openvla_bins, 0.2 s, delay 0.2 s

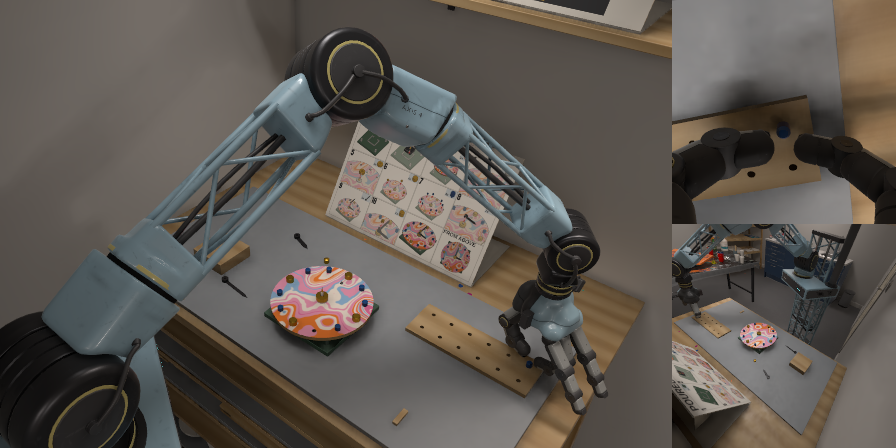R 365 252 1145, -2 81 59, 59 49 -64, 14, tips 0 -20 158, 30 125 156, 0 18 161, -30 124 157. Camera 1778, 2 -80 -59

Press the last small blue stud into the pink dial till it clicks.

128 129 129 128 128 128 23 128 128 128 128 128 128 128 128 128 128 128 128
